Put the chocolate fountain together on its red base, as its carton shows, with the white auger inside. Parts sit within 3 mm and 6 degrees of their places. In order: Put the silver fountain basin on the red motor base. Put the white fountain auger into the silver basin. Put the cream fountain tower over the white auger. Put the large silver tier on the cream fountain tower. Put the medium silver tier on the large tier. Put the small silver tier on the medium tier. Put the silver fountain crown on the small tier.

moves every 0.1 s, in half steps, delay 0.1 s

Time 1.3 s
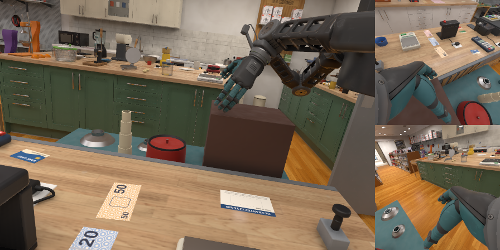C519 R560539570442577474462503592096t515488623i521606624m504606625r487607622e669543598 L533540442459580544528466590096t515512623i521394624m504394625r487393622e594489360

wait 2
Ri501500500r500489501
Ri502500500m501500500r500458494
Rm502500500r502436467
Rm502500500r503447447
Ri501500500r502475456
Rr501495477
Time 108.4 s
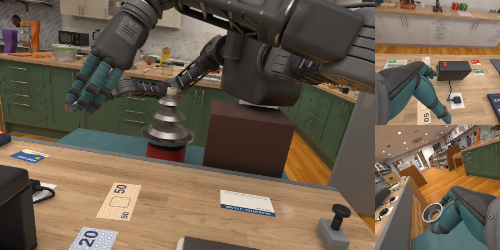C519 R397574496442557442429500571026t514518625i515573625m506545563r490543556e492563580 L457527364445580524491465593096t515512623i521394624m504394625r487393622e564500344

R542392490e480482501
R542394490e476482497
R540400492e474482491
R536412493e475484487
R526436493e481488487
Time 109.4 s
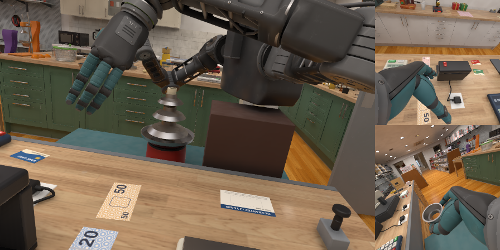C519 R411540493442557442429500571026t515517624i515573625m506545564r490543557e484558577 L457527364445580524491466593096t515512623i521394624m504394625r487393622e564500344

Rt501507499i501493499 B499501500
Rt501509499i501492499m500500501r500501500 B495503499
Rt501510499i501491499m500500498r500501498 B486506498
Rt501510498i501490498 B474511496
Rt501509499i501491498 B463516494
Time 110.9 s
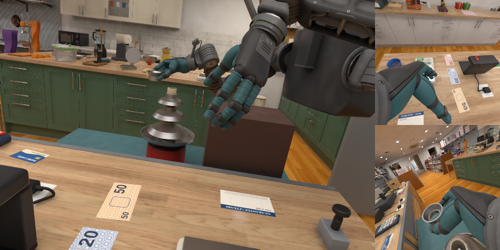C519 R480540495438557446434500575026t515518624i515573625m506544564r490543556e559558574 L517527363447580528498466594096t515512623i521394624m504394625r487393622e623500335

Rt501506499i501494499 B469511495
Rt501504499i501495499m500500501r500500501 B479507497
Rm500499503r500499502 B490503499
hold
Rt500507499i500494499
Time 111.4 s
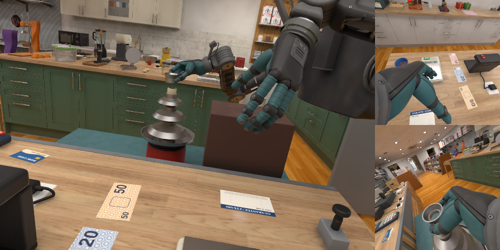C519 R491540495437556446435500576027t515517624i515573625m506544565r490542558e571558573 L526527363447580529499466594096t515512623i521394624m504394625r487393622e632500334

Rt501508499i501493499
Rt501509499i501492499m500500499r500501499
Rt501510499i502490499m500500498
Rt501511498i501489498r500501498
Rm500501498
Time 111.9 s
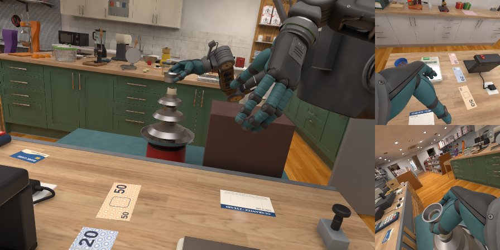C519 R490540495437556446435500576026t515518624i516573626m506544564r490543557e570558573 L526527363447580529499466594096t515512623i521394624m504394625r487393622e632500334

Rt500508499i500492498
Rt500505500i500495499
Rm500499502r500499501
R501498502t501506499i501494499r500499502
R505494503t501506499i501495499
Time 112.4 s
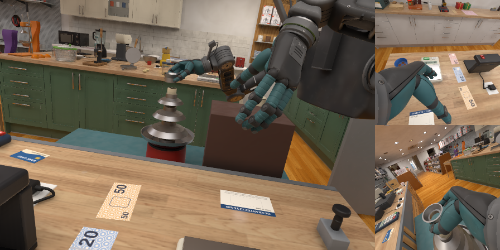C519 R490539495437556446435500576026t515517624i515573625m506544565r490542557e570558573 L526527363447580529499466594096t515512623i521394624m504394625r487393622e632500334

R510496502m500500501
R511512498t501507499i501494499m500500501r500500501
R512524495t500508499i501493499
R507524496t500509499i501491499m500500499r500500499
R502516499t501510499i501490499m500501498r500501498
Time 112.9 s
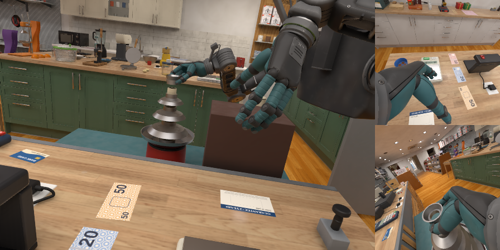C519 R493543495437557446435500576026t514518624i515573625m506544566r490542559e572559574 L526527363447580529499466594096t515512623i521394624m504394625r487393622e632500334

Rt501511499i501489498
Rt501510499i501490498m500501498
R500500500t501506500i501494499m500500499r500500499
Rt501505499i501496499m500499501r500500501
Rm500499502r500499502
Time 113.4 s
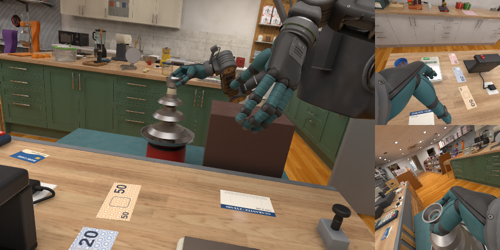C519 R493544495437556446435500576026t515517624i515573625m506545564r490543557e573559574 L526527363447580529499466594096t515512623i521394624m504394625r487393622e632500334

Ri500495499m500499503
R500502500498498501500i500494499
R500506500497498503500t501507499i501493499
R501510502497500503500t501508499i501492499m500500499
R501516502t501509499i501490498m500501498r500501499
R500520500t501510499i501489498r500501498
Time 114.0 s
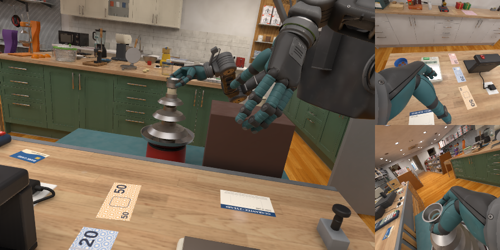C519 R493545495437555445434500575026t515518624i515573625m506544566r490542558e575560575 L526527363447580529499466594096t515512623i521394624m504394625r487393622e632500334

R500522500t501512499i501488498m500501498
R500518500i501489498
Rr500500499
Rt501508499i501492499m500500499
Rt501505499i501495499m500499500
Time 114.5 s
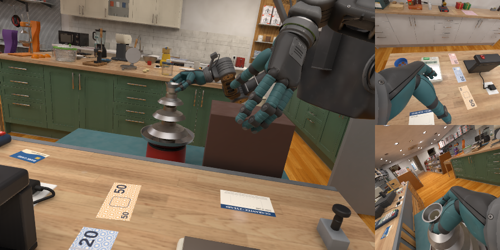C519 R493549495437554445434500576026t515518625i515572625m506545563r490543556e576561576 L526527363447580529499466594096t515512623i521394624m504394625r487393622e632500334

Rm500499502r500499502
Rt500503500i500497500m500500501r500500501
Rt500501500i500499500m500501500r500501500
Rt500499500i500502500r500501499
Rt500497500i500504500r500500499
Rt500493500i500509500m500499501r500499501
Rt500490500i500511500m500499505r500498504
Rt500493500i500508500m500500506r500497506
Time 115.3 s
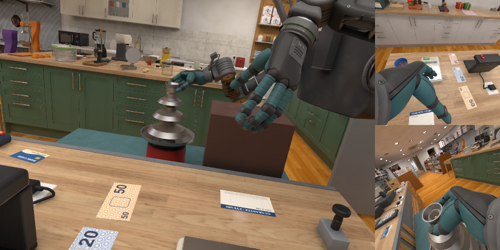C519 R493549495437555445434500576037t515511625i515581625m506544565r490542558e576561576 L526527363447580529499466594096t515512623i521394624m504394625r487393622e632500334

Rt500497500m500500506r500498507
Rm500500505r500499505
Rm500499504r500500504
R501496502m500499503
R505488503e495492507
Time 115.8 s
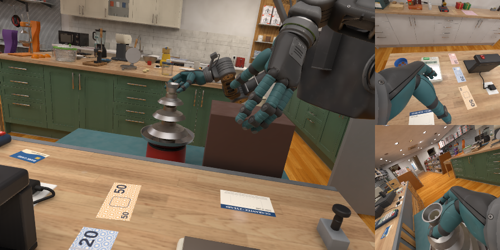C519 R493549495437555445434501576042t515508625i515585625m506544573r490540566e576561576 L526527363447580529499466594096t515512623i521394624m504394625r487393622e632500334

R511476509m500500501e495488510
R516464515e496486511
R520454517e495484512
R523446520e492482512
R525438523e489480512
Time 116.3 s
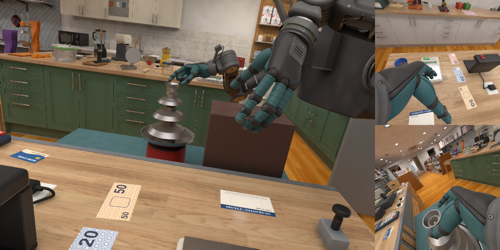C519 R497539498437554445435500576042t515508625i515585625m506544574r490540566e575557579 L526527363447580529499466594096t515512623i521394624m504394625r487393622e632500334

R529436525e489478512
R528440523e489478509
R520456517
R511474509
hold
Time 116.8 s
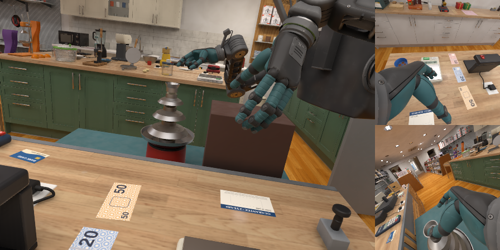C519 R503526503437555445434500575042t515508625i515585625m506544574r490540566e573553581 L526527363447580529499466594096t515512623i521394624m504394625r487393622e632500334

R501496502
R500500500
hold
hold
hold
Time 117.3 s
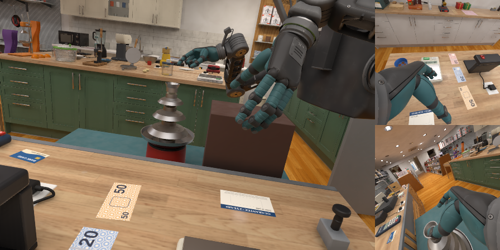C519 R503525504437555445434500576042t515508625i515585625m506544574r490540566e573553581 L526527363447580529499466594096t515512623i521394624m504394625r487393622e632500334

hold
hold
hold
hold
hold
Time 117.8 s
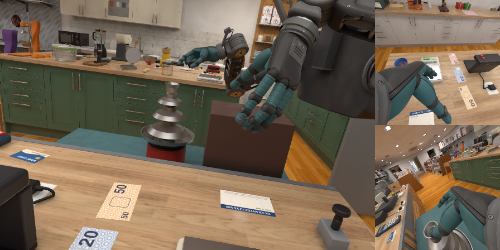C519 R503526504437555445434500576042t515508625i515585625m506544574r490540566e573553581 L526527363447580529499466594096t515512623i521394624m504394625r487393622e632500334

done
